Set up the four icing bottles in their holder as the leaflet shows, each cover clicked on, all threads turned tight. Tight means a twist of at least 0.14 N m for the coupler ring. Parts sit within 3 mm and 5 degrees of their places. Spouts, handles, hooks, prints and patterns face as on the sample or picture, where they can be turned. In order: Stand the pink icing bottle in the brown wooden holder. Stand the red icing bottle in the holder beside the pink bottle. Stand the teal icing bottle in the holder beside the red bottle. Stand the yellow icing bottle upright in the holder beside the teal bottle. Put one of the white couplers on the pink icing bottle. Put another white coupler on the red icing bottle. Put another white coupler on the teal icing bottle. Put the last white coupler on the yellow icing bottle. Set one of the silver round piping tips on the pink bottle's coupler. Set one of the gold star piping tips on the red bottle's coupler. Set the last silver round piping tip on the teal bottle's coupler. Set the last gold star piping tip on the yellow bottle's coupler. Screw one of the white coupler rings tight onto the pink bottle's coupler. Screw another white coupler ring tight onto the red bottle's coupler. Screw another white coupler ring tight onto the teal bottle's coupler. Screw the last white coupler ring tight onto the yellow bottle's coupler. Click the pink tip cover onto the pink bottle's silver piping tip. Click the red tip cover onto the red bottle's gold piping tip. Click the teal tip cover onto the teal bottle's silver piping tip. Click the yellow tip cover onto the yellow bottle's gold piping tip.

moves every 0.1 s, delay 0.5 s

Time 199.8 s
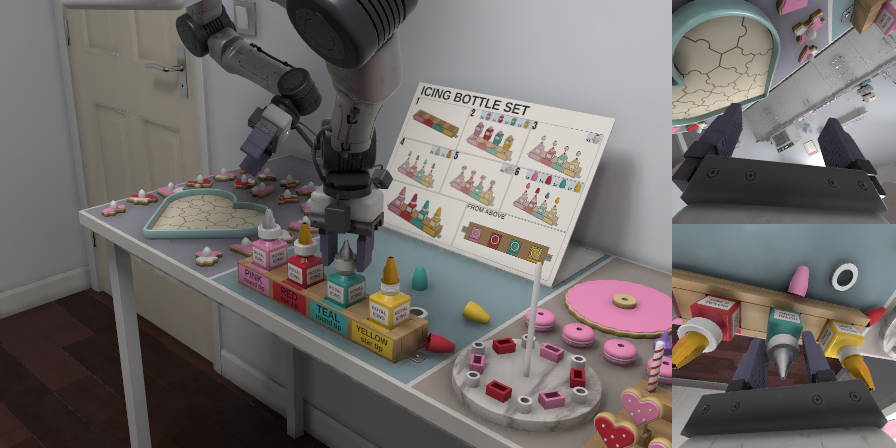C522 R506620497500600500593500462043e506520436 L459611593447564444514441420094e428558674

hold
R500500500500502500500
R500500500500515500500
R500500500500531500500
R500500500500545500500
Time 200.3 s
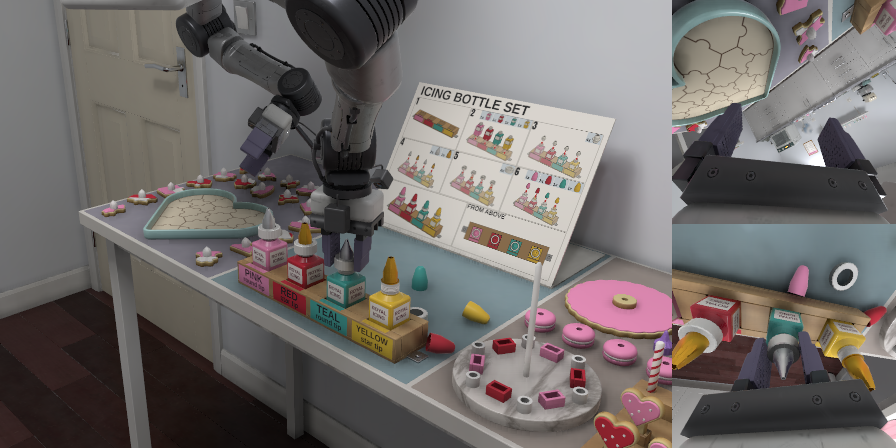C522 R506620497500600500592500461035e506520436 L459611593447564444514441420094e428558674

R500500500500554500500
R500500500500558500500
R501500500500559499500e481516491
R501500500500559499500
R501500501500559499500
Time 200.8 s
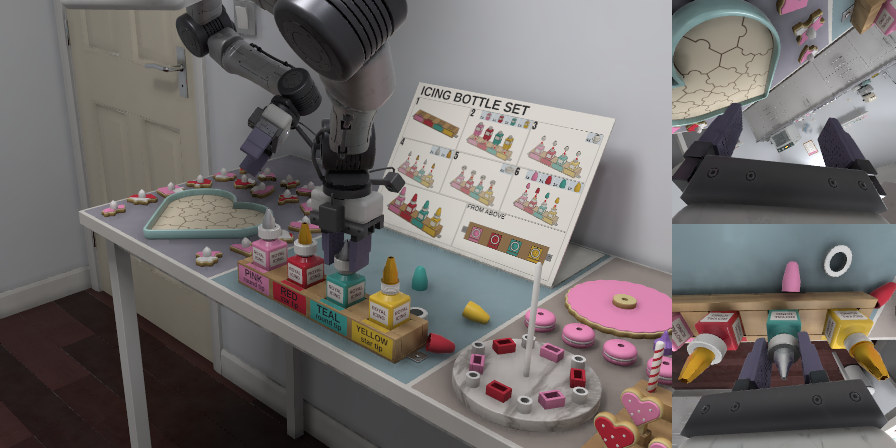C522 R506620497500600500576500435034e503523434 L459611593447564444514441420094e428558674

R500500500501558499500
R500500500501558499500
R500500500501559500500e484513497
R501500501500559500500
R501500501500559499500
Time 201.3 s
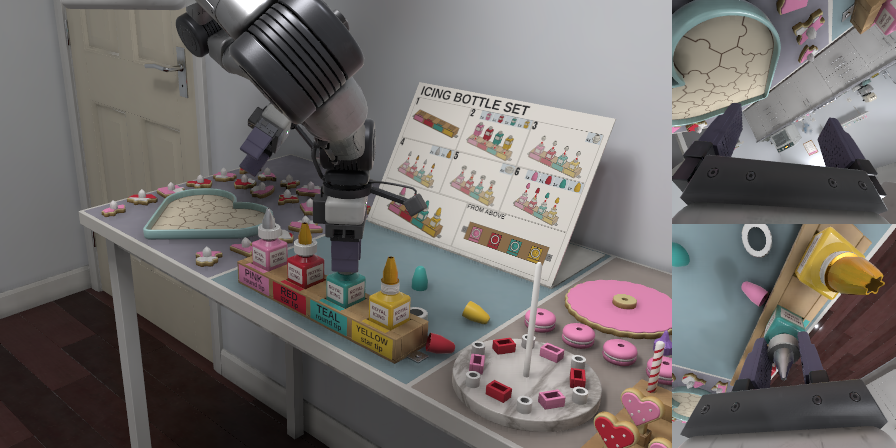C522 R506620497500600499469499405034e491534428 L459611592447564444514441420094e428558674

R500500500500559499500
R500500500501559499500
R501500500500558500500
R501500500500558500500
R501500500500559499500e485513503
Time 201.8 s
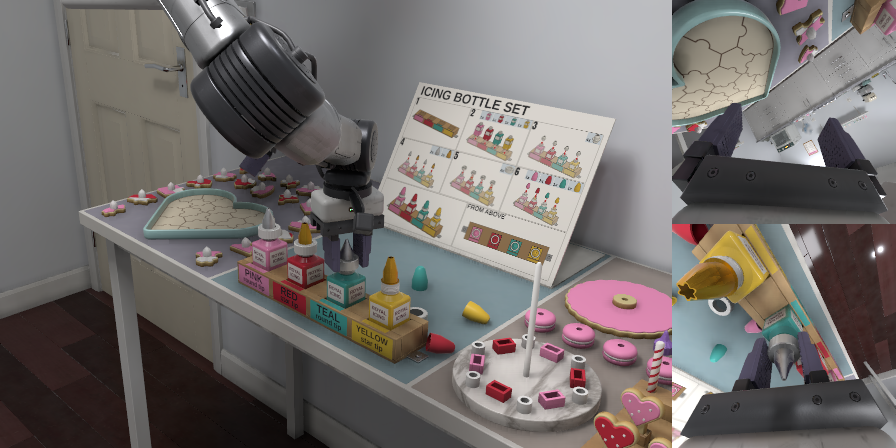C522 R506620497500600499401500484034e481542427 L459611592447564444514441420094e428558674

R500500500500559499500
R501500500500558500500
R501500500500558500500
R500500500499559500500
R500500500499559499500
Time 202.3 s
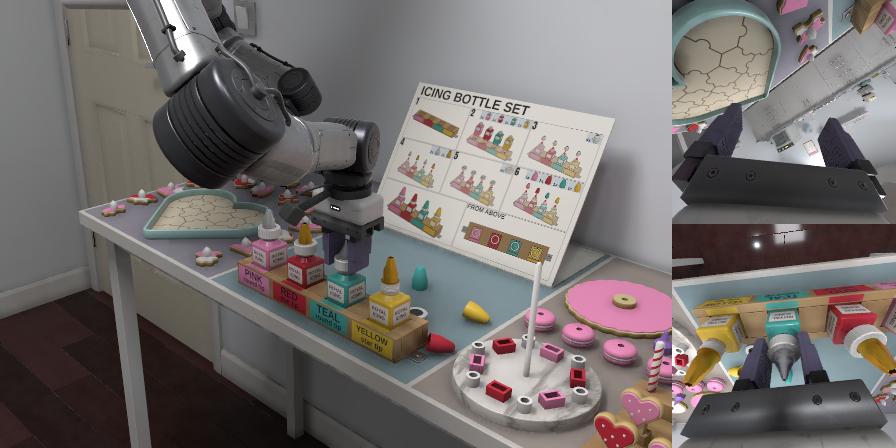C522 R506620497499600500431500573034e473549427 L459611593447564444514441420094e428558674

R500500500500559499500e482514508
R500500500500559500500
R501500500500559500500
R501500500500559500500
R500500500500559499500
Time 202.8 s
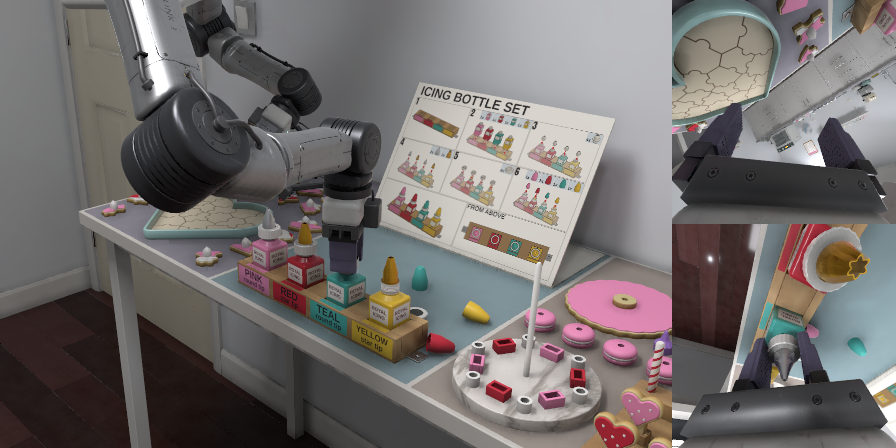C522 R506621497500600500542500591034e462558431 L459611593447564444514441420094e428558674

R500500500500559500500
R501500500500557500500
R501500500500549500500e483514519
R501500501500539499500e482514521
R500500500500523500500
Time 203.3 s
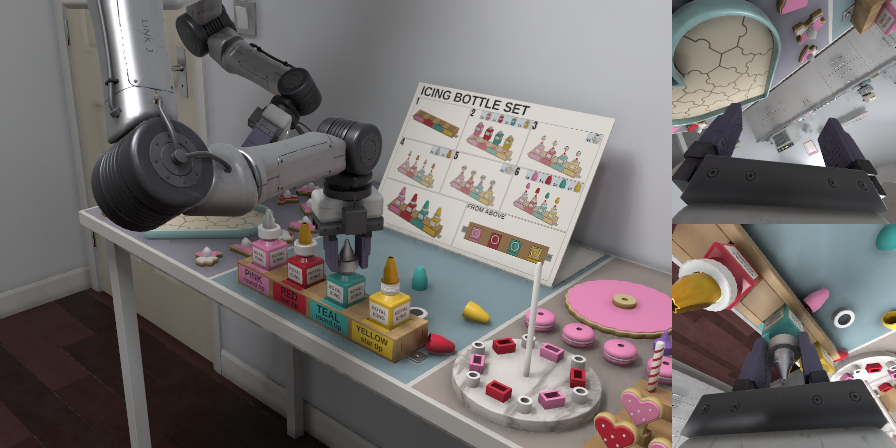C522 R506621497500600500600500504034e451567437 L459611593447564444514441420094e428558674

R500500501500508500500
hold
hold
R500500500500500500510
R500500500500500500508
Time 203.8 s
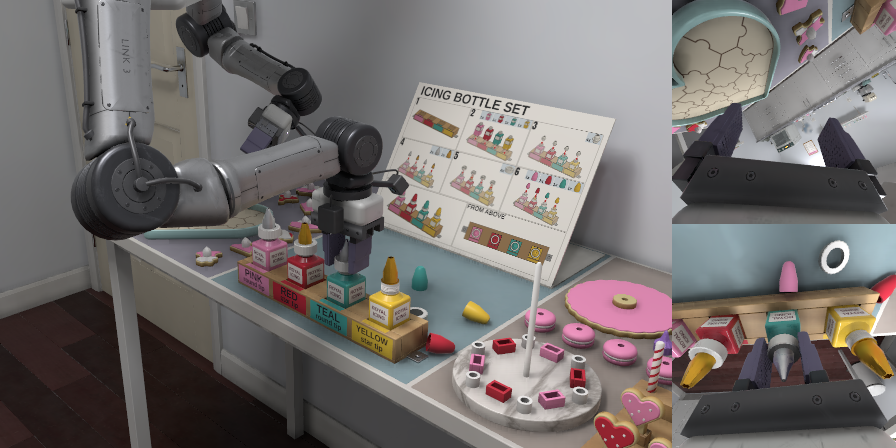C522 R506621497500600500573500432034e441575448 L459611593447564444514441420094e428558674

hold
hold
hold
hold
R500500500500497500500
R500500500500484500500
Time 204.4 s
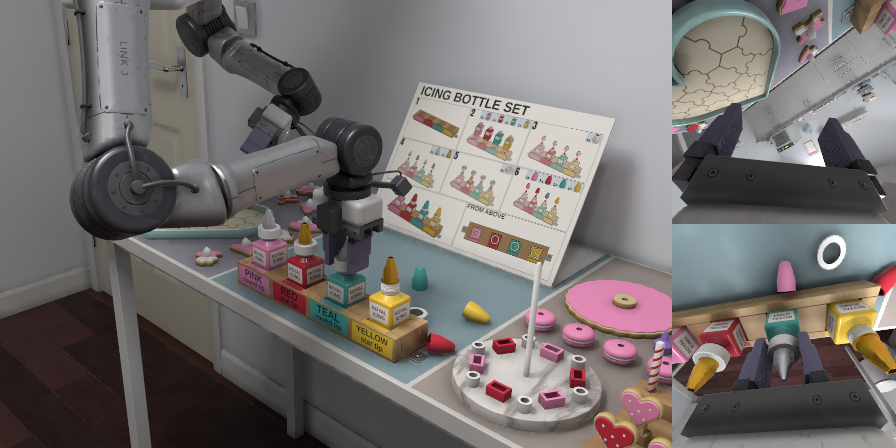C522 R506621497500600500572500431035e441575448 L459611593447564444514441420094e428558674

R500499500500470500500
R501499499500458500500
R500500500500451500500
R500500500500449500500
R500500500500448500500
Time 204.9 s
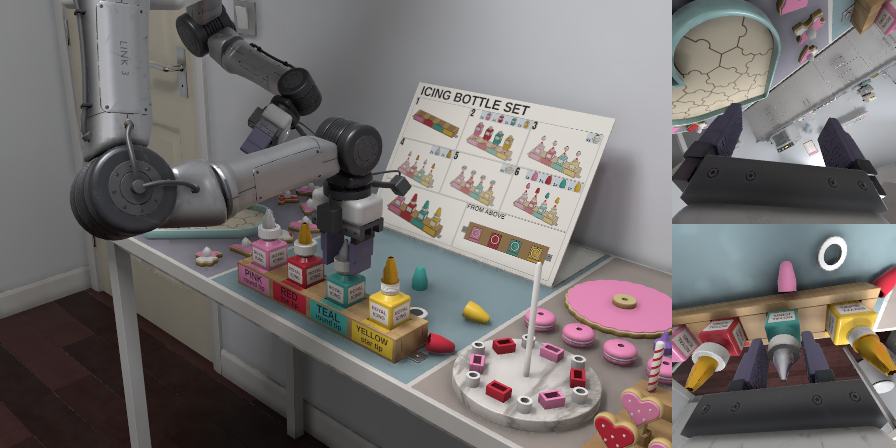C522 R506621497500600500579500438042e442574447 L459611593447564444514441420094e428558674

R500500500500448500500
R500500500500447500500
R500500500500448500500
R500500500500448500500
R500500500500448501500
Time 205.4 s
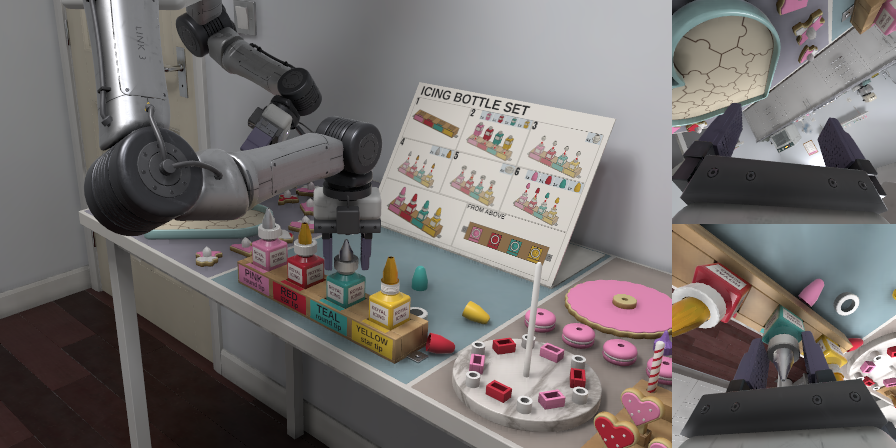C522 R506621497500600500598500521042e452566437 L459611593447564444514441420094e428558674

R500500500500448501500
R500500500500447500500
R500499500500448500500
R500499500500448500500e518484494
R500500500500448500500
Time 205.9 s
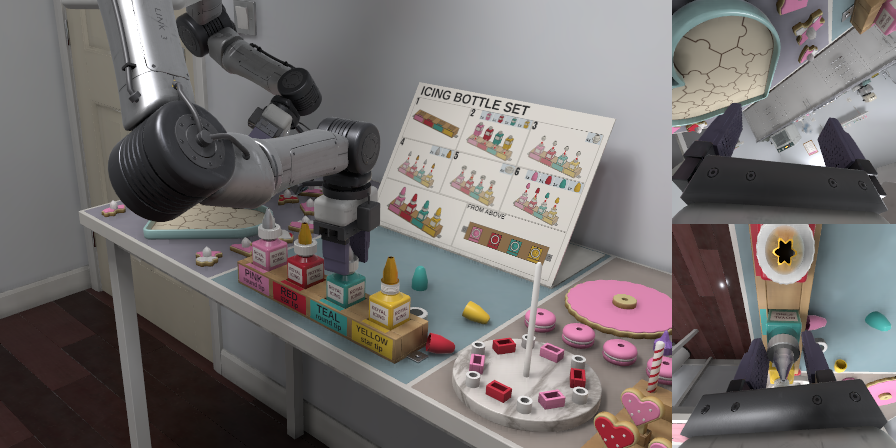C522 R506621497500600499538500593042e462559431 L459611593447564444514441420094e428558674

R500500499500447501500
R500500500500448501500
R501500500500454500500
R500500500500462500500
R500500500500478500500
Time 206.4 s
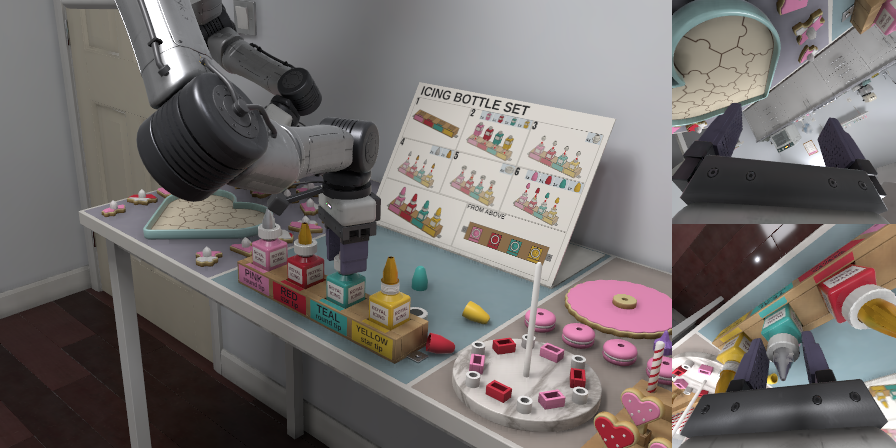C522 R506621497501600500445501584042e471551428 L459611593447564444514441420094e428558674

R500500501501492500500
hold
hold
R500500500500501500487
hold
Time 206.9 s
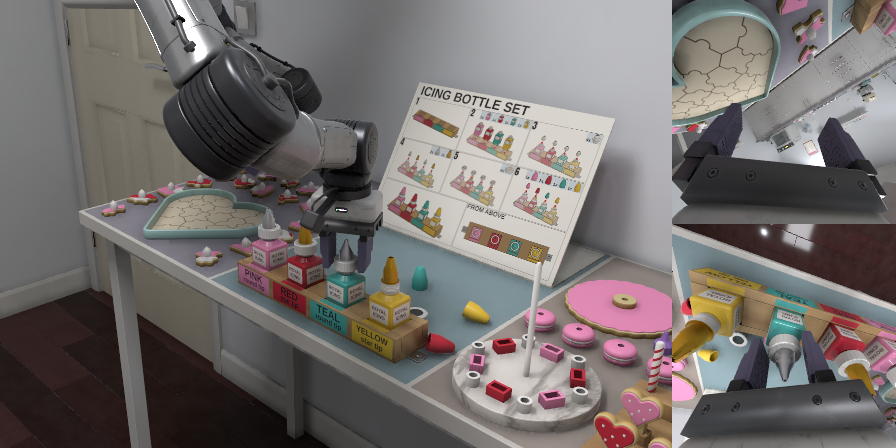C522 R506621497500600499403501526042e476546427 L459611592447564444514441420094e428558674

hold
hold
hold
hold
R500500500499502500500
R500500500500515500500
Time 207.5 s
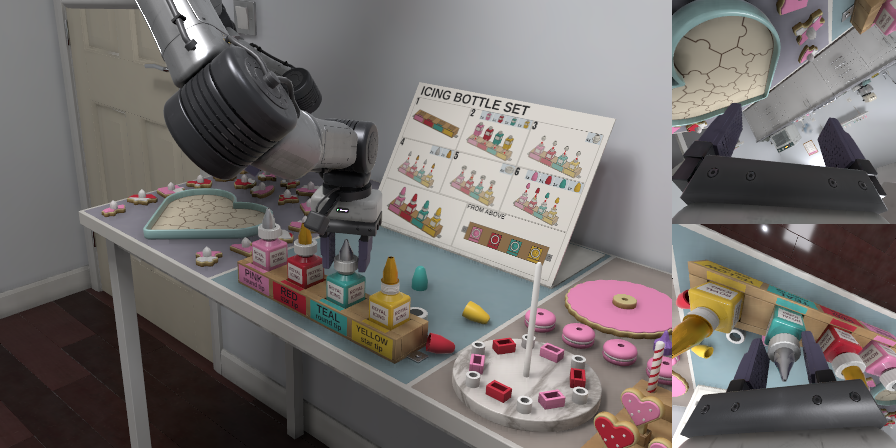C522 R506621497500600500403500524036e476546426 L459611593447564444514441420094e428558674

R500500500500531500500
R500500500500543500500e490509501
R501500500500549500500
R501500500500552500500
R500500500500553500500
R500500500500552500500
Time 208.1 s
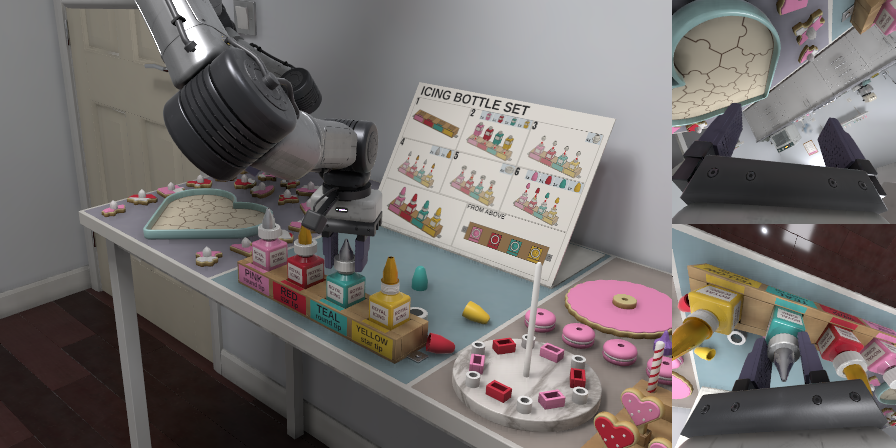C522 R506621497500600500408500538034e474548427 L459611593447564444514441420094e428558674

R500500500500552500500
R500500500500553500500
R500500501500553499500
R500500501500553499500e484512508
R501500501500552500500
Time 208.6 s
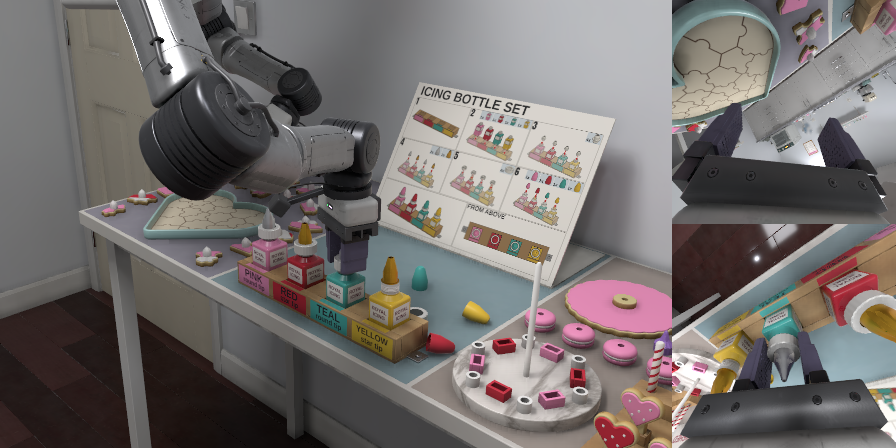C522 R506621497500600500475500597034e467554429 L459611593447564444514441420094e428558674

R501500500501552500500
R500500501501553499500
R500500501500553499500
R501500501500553500500
R501500500500552500500
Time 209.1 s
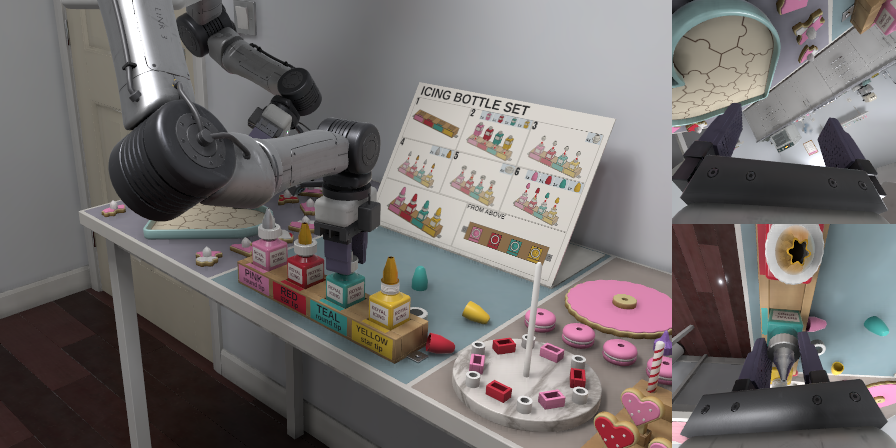C522 R506621497500600499566500575034e458562433 L459611593447564444514441420094e428558674

R500500500500551499500e481515519
R500500501500546499500
R501500501500539499500
R501500500500523500500e488509516
hold
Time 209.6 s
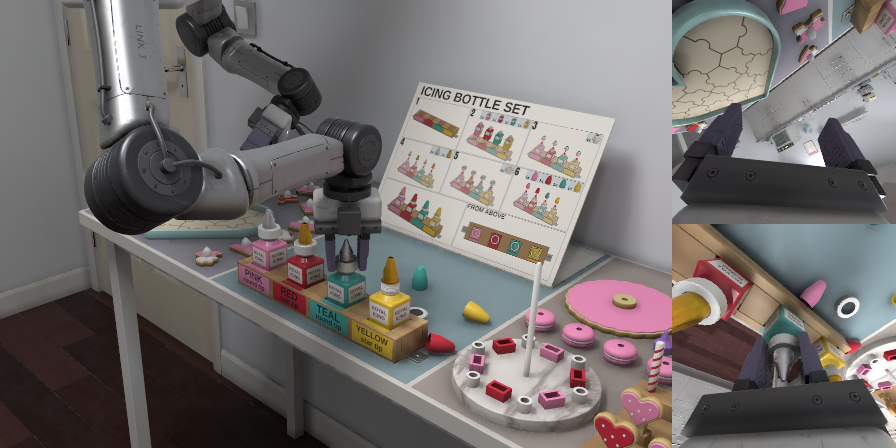C522 R506621497500600500600500497034e449569440 L459611593447564444514441420094e428558674

hold
hold
R501500500500500499510
R501500500500500499508
hold
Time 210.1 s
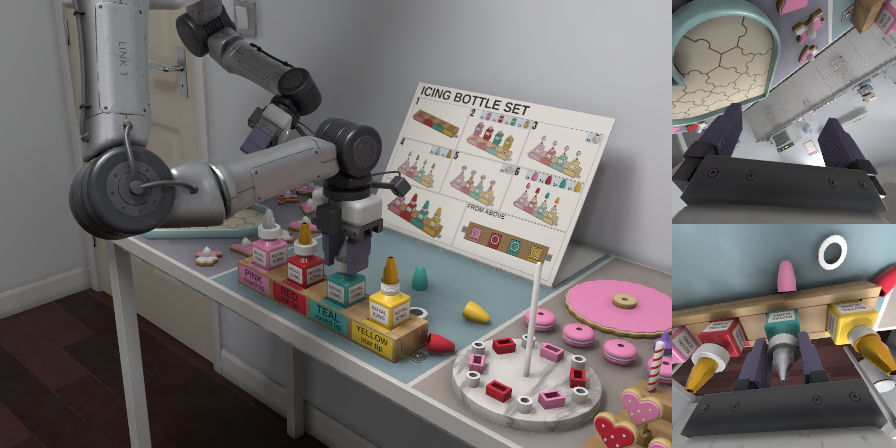C522 R506621497500600500572500430034e440576449 L459611593447564444514441420094e428558674

hold
hold
hold
R499500500500492500500
R499500500500477500500
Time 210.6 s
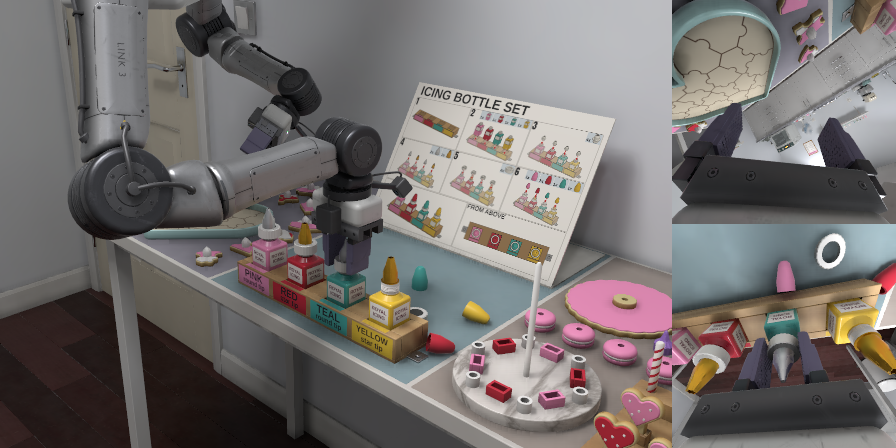C522 R506621497500600500571500430036e440576450 L459611593447564444514441420094e428558674

R500499500500461500500
R501499500500450500500
R501500500500444500500
R500500500500443501500
R500500500500442501500
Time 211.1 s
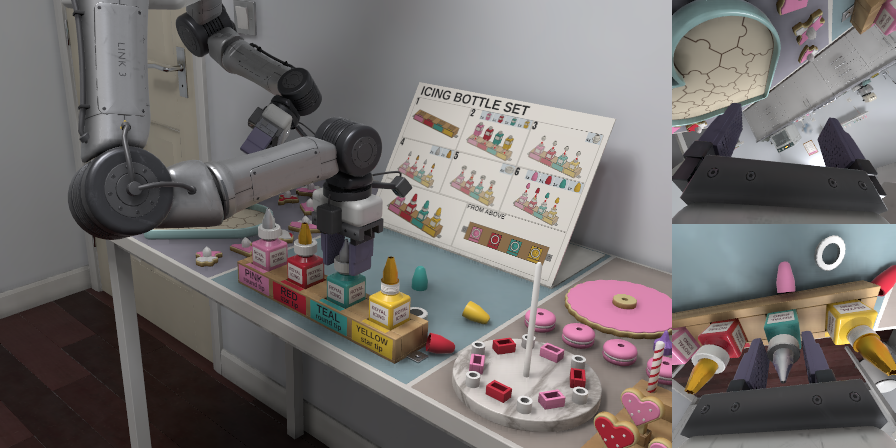C522 R506621497500600500574500433042e440575449 L459611593447564444514441420094e428558674

R500500500500442500500
R500500500500442500500
R500500500500442500500
R500500500500442500500e522482488
R500500500500442500500
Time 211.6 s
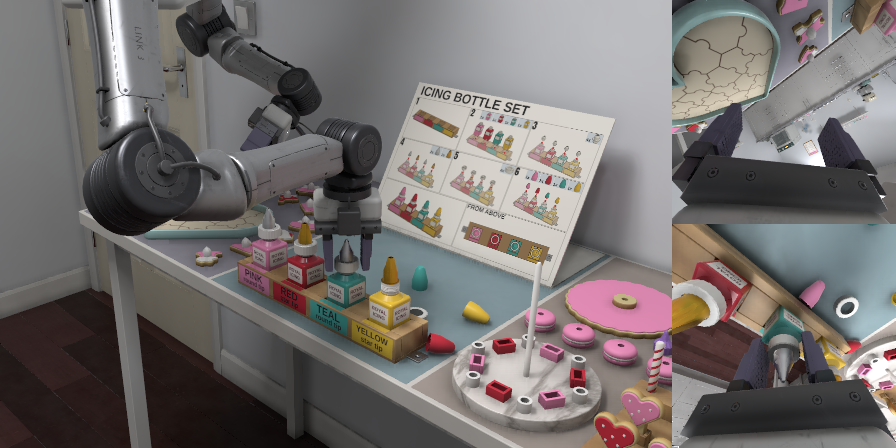C522 R506621497500600500596500527042e453566436 L459611593447564444514441420094e428558674

R500499500500442501500
R500499500500442501500
R500500500500447500500
R500500500501455500500
R500500500500469500500
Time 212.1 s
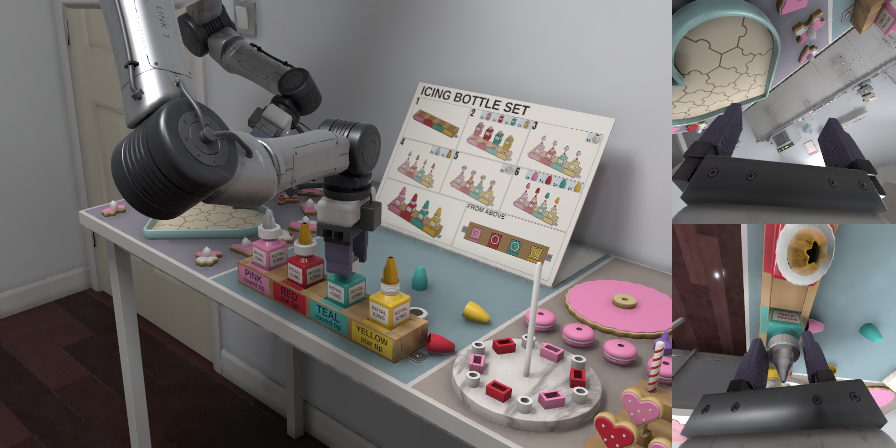C522 R506621497500600499522500598042e464556430 L459611592447564444514441420094e428558674

R500500500500485500500
hold
hold
hold
R500500500500500500484
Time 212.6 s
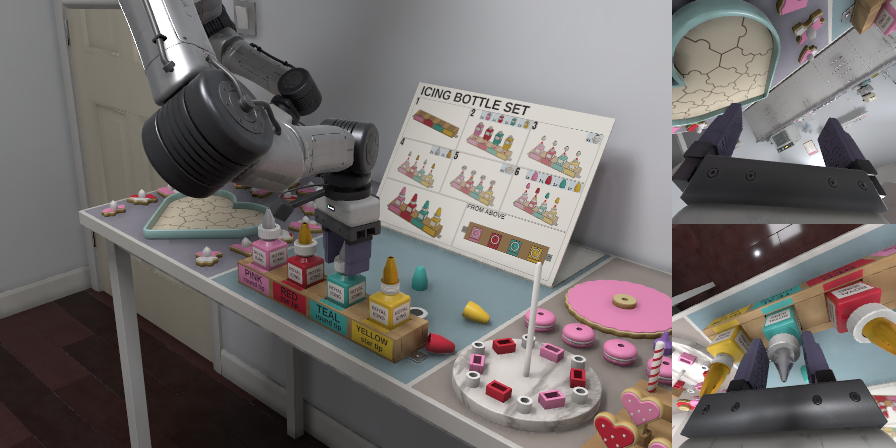C522 R506621497500600500438500579042e471551428 L459611593447564444514441420094e428558674

hold
hold
hold
hold
hold
R500500500500509500500
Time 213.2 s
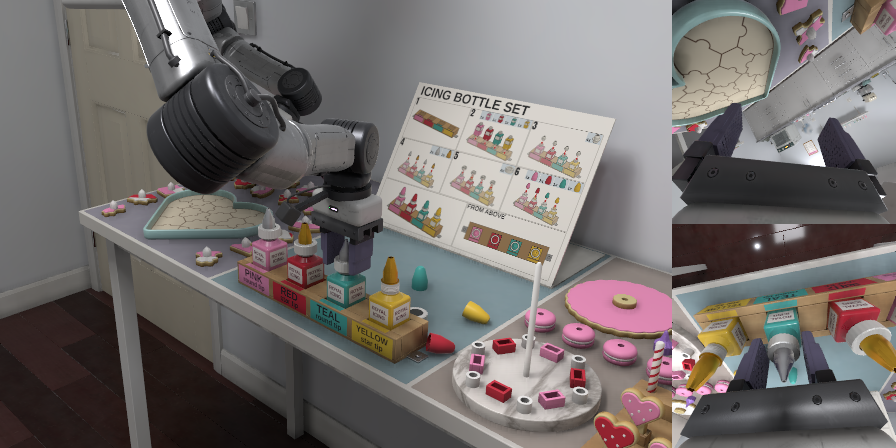C522 R506621497500600500428500570042e472550427 L459611593447564444514441420094e428558674

R500500500500524500490
R500500500500538500500
R501500500500548500500e488510504
R501500500500553500500
R501500500500555500500
R500500500500556499500
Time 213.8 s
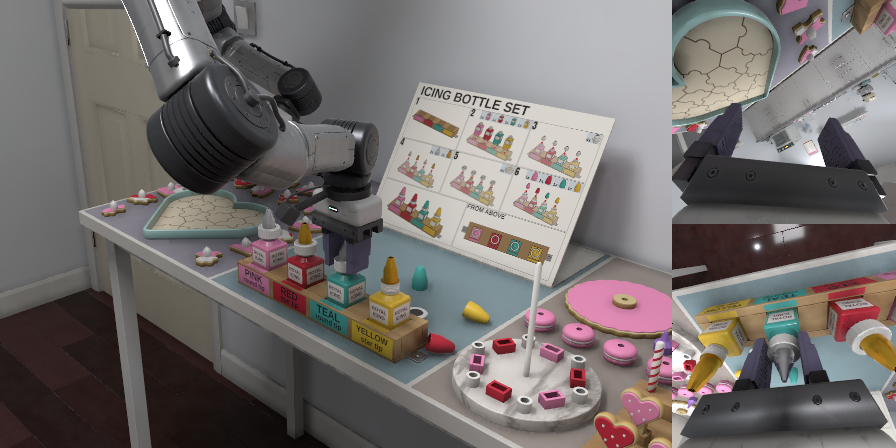C522 R506621497500600500432500573034e471550427 L459611592447564444514441420094e428558674

R500500500500556499500
R501500500500556500500
R501500501500556500500
R501500501500554500500e483515512
R500500500500551499500
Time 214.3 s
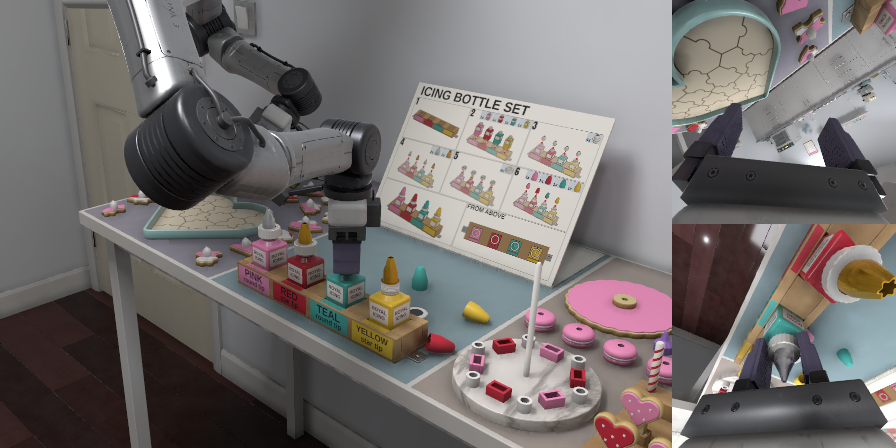C522 R506621497499600500522500598034e462558431 L459611593447564444514441420094e428558674

R500500500500544499500
R501500500500536500500
R501500500500528500500
R501500500500522500500
R501500501500515500500
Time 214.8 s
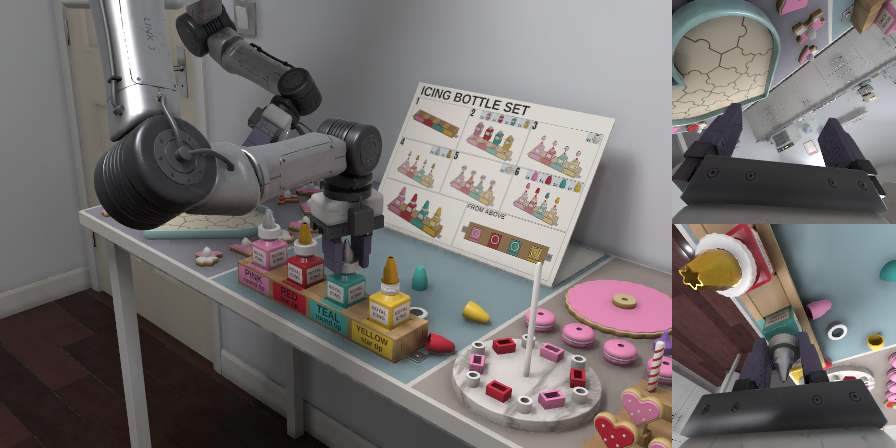C522 R506621497500600500591500541034e454565436 L459611592447564444514441420094e428558674

R501500501500508500500
hold
hold
R501500500500501499517
hold
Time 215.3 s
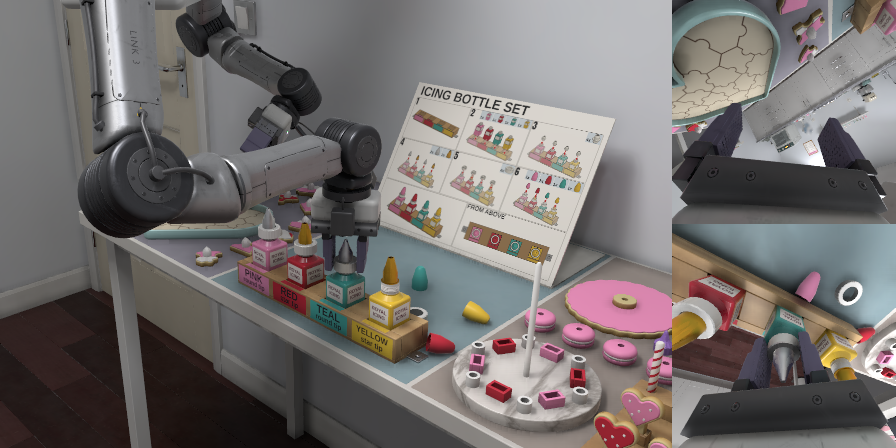C522 R506621497500600500598500479036e446571442 L459611592447564444514441420094e428558674

hold
R501500500500501500500
hold
hold
R500498500
R500488500
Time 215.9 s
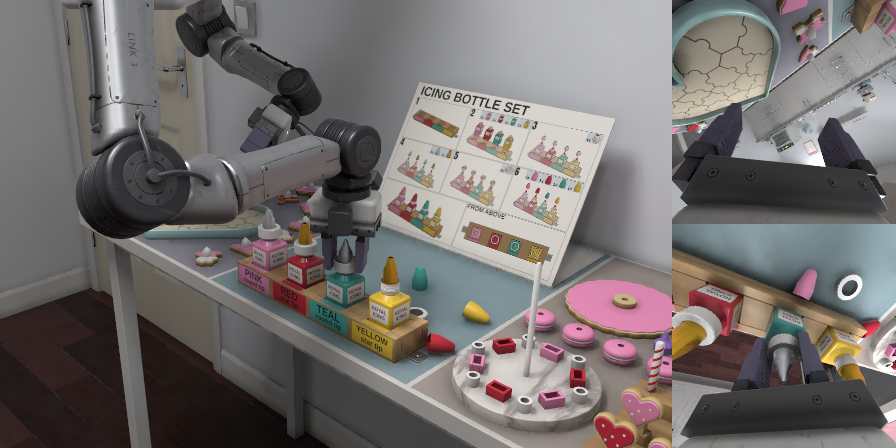C522 R506621497500600500597500476036e446571442 L459611593447564444514441420094e428558674

R502476500500498500500
R512467500500485500500
R523466500500469500500
R532476501500456500500
R536491501500448500500
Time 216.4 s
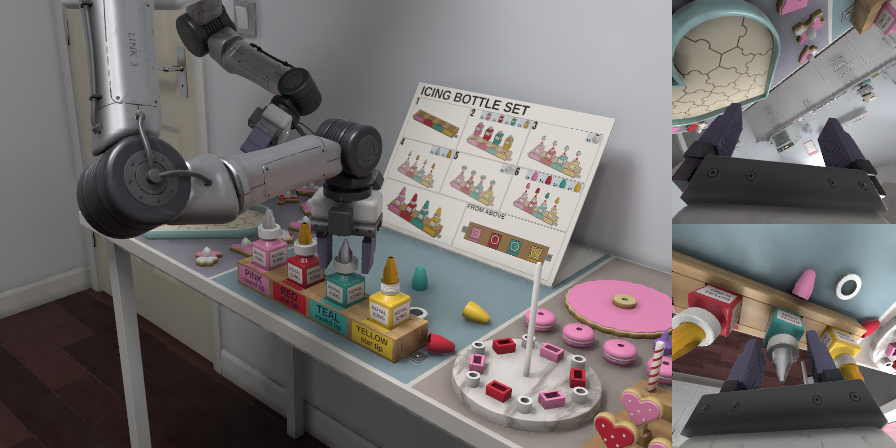C522 R506620497500600500597500475052e446571442 L459611593447564444514441420094e428558674

R534503501500444500500
R530510501500444500500
R524518500500444500500
R519524500500444500500
R513528500500444500500
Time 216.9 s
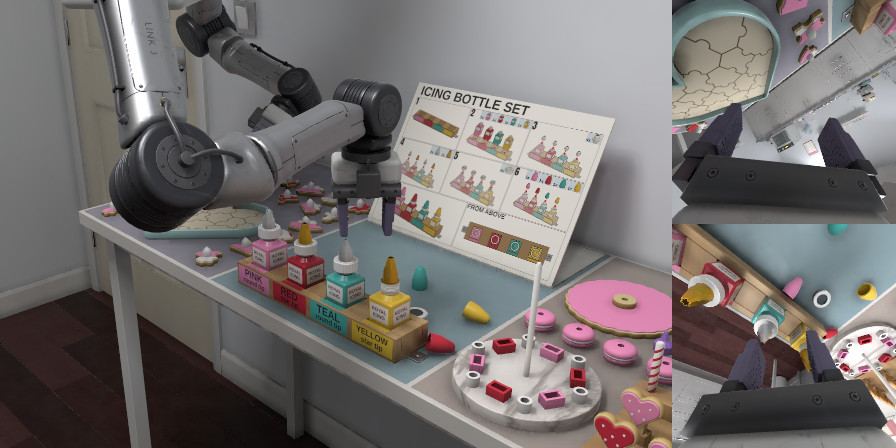C522 R515606498500600500599500515052e458566438 L459611592447564444514441420094e428558674

R510531501500444500500
R507535501500443500500
R504536500500445500500
R502534499501454500500
R501530500501465500500
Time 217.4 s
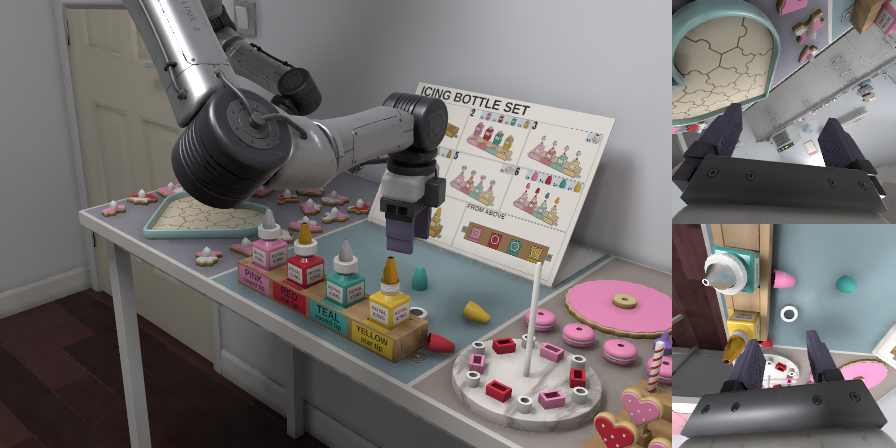C522 R529613498500600500537500593052e475558437 L459611592447564444514441420094e428558674

R500520500500479500500
R499509500500491499500
R500502500
R500500500500500500500
hold
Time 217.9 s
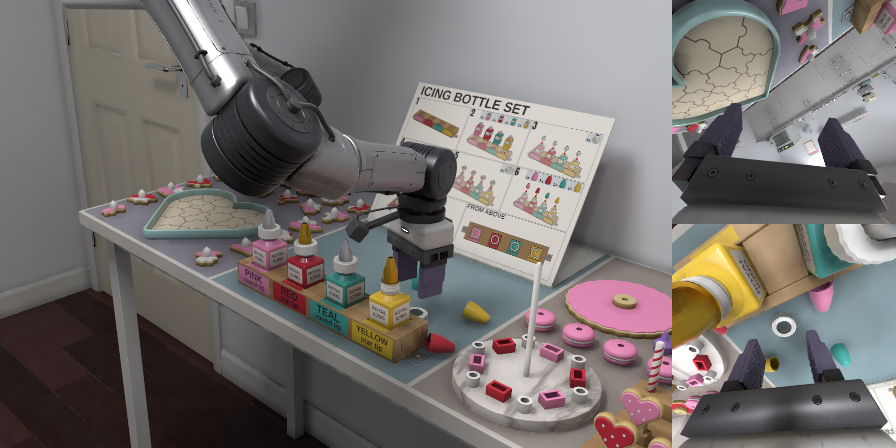C522 R533633498500600500439500579052e483556442 L459611592447564444514441420094e428558674

hold
hold
R500508501
R500515500
R499516500
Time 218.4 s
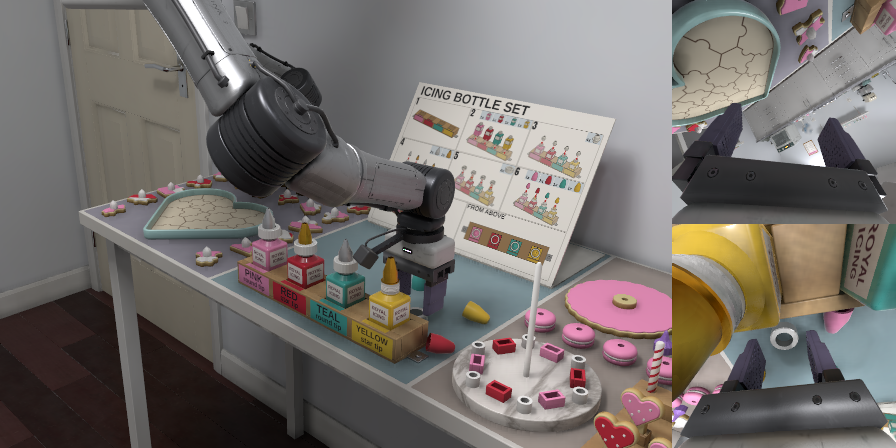C522 R533637498500600500429500570052e483556443 L459611593447564444514441420094e428558674

R499513499
R500507500
hold
hold
R500500500
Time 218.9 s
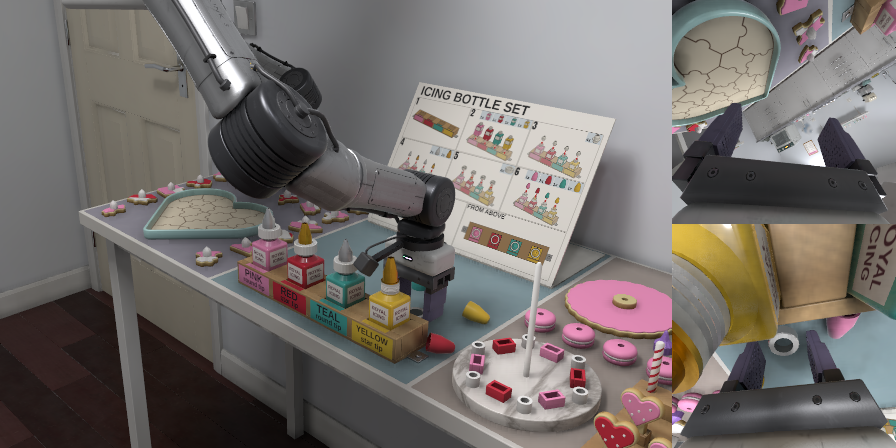C522 R533642498500600500429500570052e483558445 L459611593447564444514441420094e428558674

R500500500500500500474
hold
hold
R500500500
hold
hold
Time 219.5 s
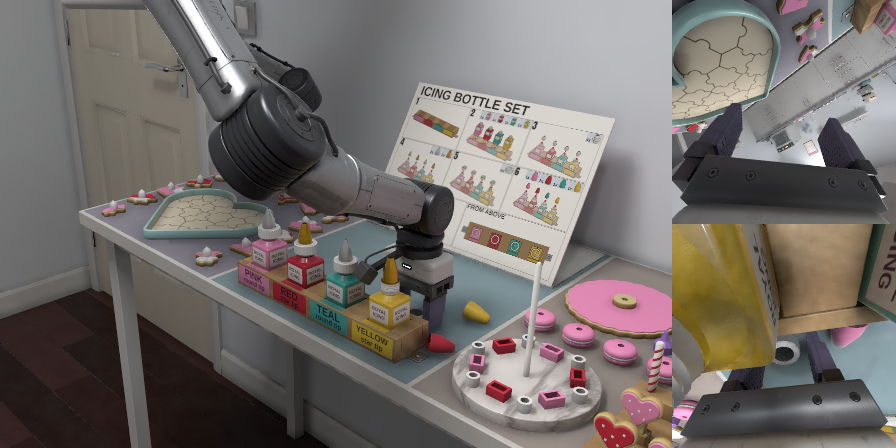C522 R533644498500600500429500570052e483559446 L459611593447564444514441420094e428558674

R500498500500499500500
R500490500500496500500
R500480500500490500500
R500473499500475500500
R500469498500460500500
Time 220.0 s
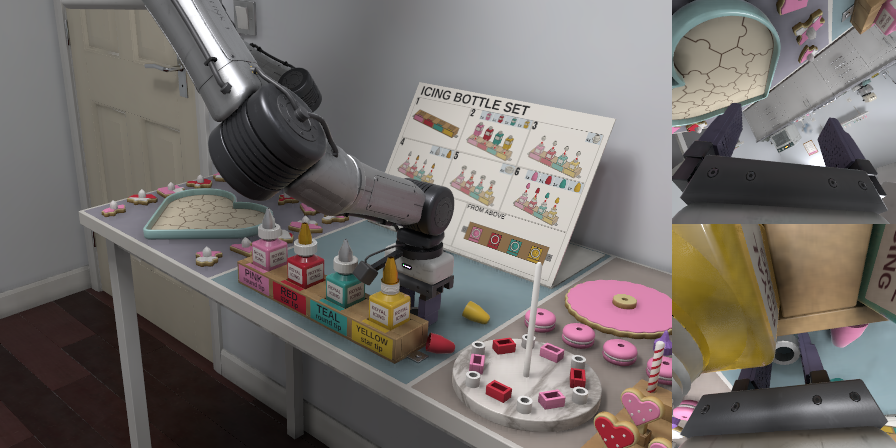C522 R533644498500600500429500570035e483559446 L459611593447564444514441420094e428558674

R499469498500452500500
R499471498500450501500
R498474498500449501500
R498475498500448500500
R497476496500448500500
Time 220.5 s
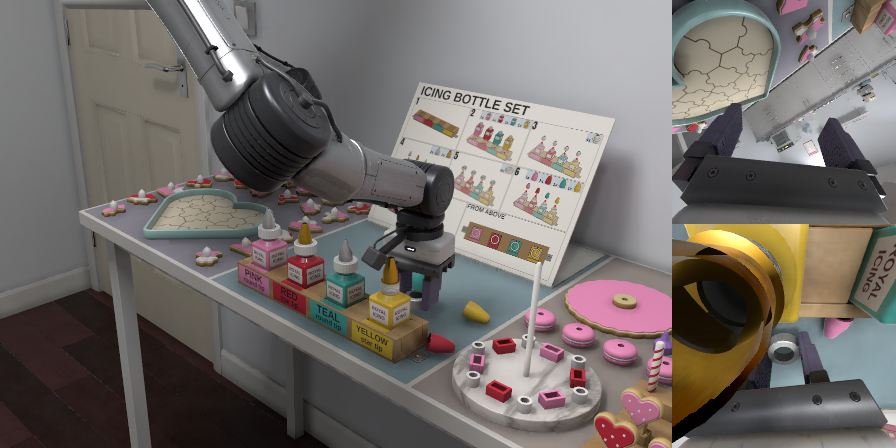C522 R533634498501600500412501548035e485555442 L459611593447564444514441420094e428558674

R497477496500449501500
R497478494500449501500e509474490
R495478493500449500500
R493479489500448500500
R490482487499448500500
